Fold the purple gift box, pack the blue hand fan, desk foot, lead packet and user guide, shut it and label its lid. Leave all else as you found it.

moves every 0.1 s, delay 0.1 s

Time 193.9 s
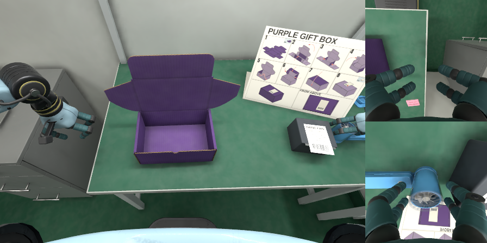C558 R651649333499595531400499500076t519454631i519546631m481546631r481454631e622562254 L415626314500600500400500495037t519527611i519474611m481473611r481527611e372555252 E500557

hold
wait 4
R500498499
hold
hold
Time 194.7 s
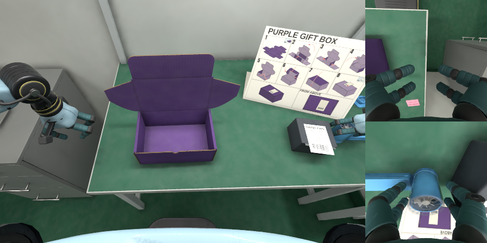C558 R651650333500595531400500500076t519454631i519546631m481546631r481454631e621562254 L415626314500600500400500495037t519527611i519474611m481473611r481527611e372555252 E500557

hold
Rt500504497i500496496m500495495r500505495
Rt500506493i500495495m500494494r500505494
Rt500506491i500494491m500494491r500506491
Rt500505491i500495491m500495491r500505491
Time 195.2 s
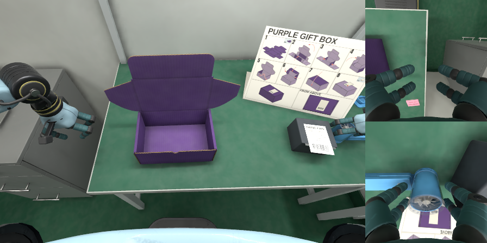C558 R651650333500595531400500500067t519459626i519542628m481541627r481459627e621562254 L415626314500600500400500495037t519527611i519474611m481473611r481527611e372555252 E500557

Rt500506493i500495492m500495492r500505492
Rt500507493i500494493m500494493r500506493
Rt500507494i500493494m500493494r500507494
Rt500506495i500493494m500493495r500507495
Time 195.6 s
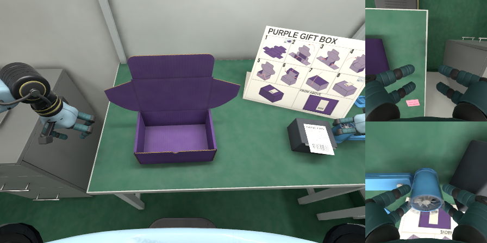C558 R651650333500595531400500500052t519467616i519535618m481535617r481465617e621562254 L415626314500600500400500495037t519527611i519474611m481473611r481527611e372555252 E500557

Rt500499500i500494495m500501500r500499500
Rt500502500i500498500m500497500r500503500
Rt500505499i500494500m500491498r500509498
Rt500510496i500489498m500485495r500515495
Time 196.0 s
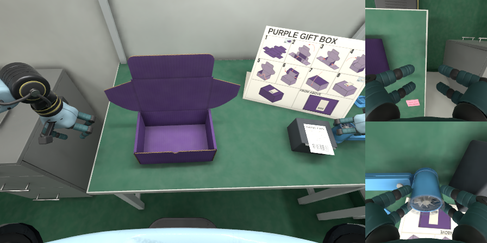C558 R651650333500595531400500500047t519469615i519532615m481533617r481467617e621562254 L415626314500600500400500495037t519527611i519474611m481473611r481527611e372555252 E500557

Ri500487496m500484494r500515494
Rr500514495
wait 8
R499498499
R499494499
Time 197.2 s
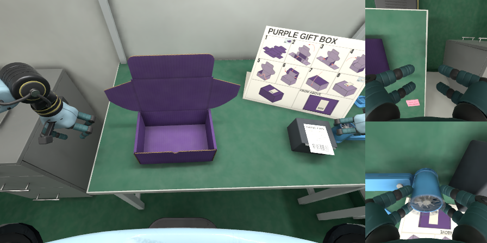C558 R651650333499595531400499500045t519470614i519531616m481532616r481469616e621562254 L415626314500600500400500495037t519527611i519474611m481473611r481527611e372555252 E500557

R499488499
R500480499
R499474499
R500468499
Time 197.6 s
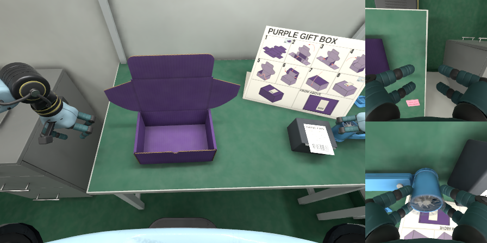C558 R651646333499595531400500500045t519470614i519531616m481532616r481469616e622561253 L415626314500600500400500495037t519527611i519474611m481473611r481527611e372555252 E500557

R499466499
R499474499
R499485499
hold
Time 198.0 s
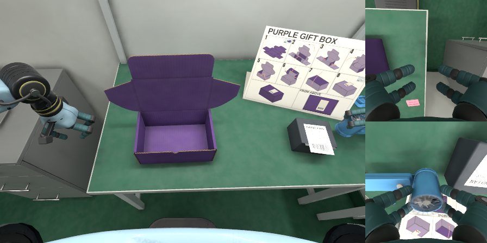C558 R651637333500595531400500500045t519470614i519531616m481532616r481469616e623558249 L415626314500600500400500495037t519527611i519474611m481473611r481527611e372555252 E500557

hold
hold
hold
R483480495501500499500
R465463492501499499500
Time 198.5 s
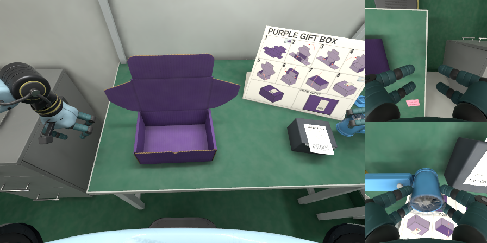C558 R651636333499595531400499500045t519470614i519531616m481532616r481469616e623558249 L415626314500600500400500495037t519527611i519474611m481473611r481527611e372555252 E500557

R446454490502499499500
R436458489
R429468491501498500500
R425476493
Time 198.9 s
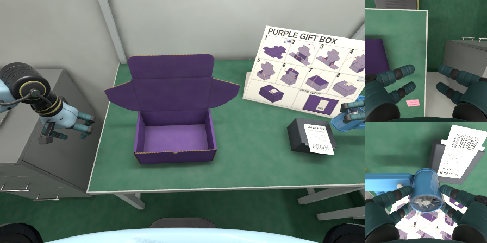C558 R634623330501594533400501499045t519470614i519531616m481532616r481469616e625554239 L415626314500600500400500495037t519527611i519474611m481473611r481527611e372555252 E500557

R423484494501498501500
R422488494501498501500
R421491495
R421493495500498500500
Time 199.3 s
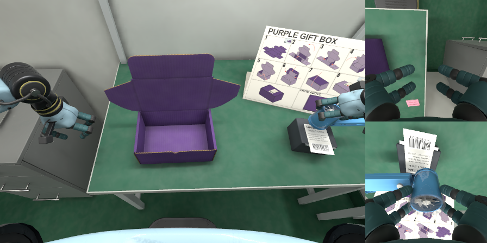C558 R609617328500594534400501497045t519470614i519531616m481532616r481469616e625553235 L415626314500600500400500495037t519527611i519474611m481473611r481527611e372555252 E500557

R420495497
R421496497500498501500
R421498498500498501500e493506544
R421498498500497501500
